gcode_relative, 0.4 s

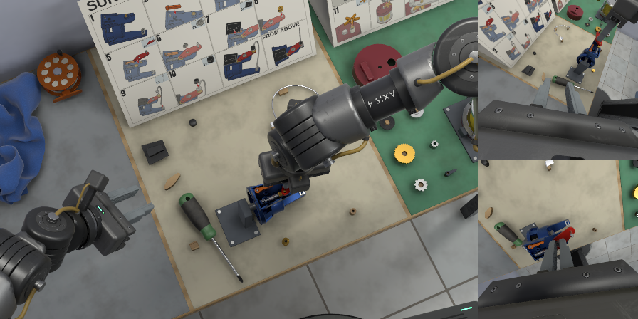R 460 -13 156, 0 0 -100, -16 -99 0, 7. L 504 248 213, 24 -66 -71, -94 -34 0, 30. Base. Camera 152 192 1372, 29 -10 -95, -36 -93 -1

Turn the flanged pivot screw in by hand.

T1 G91 G1 X-0.7 Y0.2 Z-0.3 A0.2 B0.0 C-49.3 S0.4
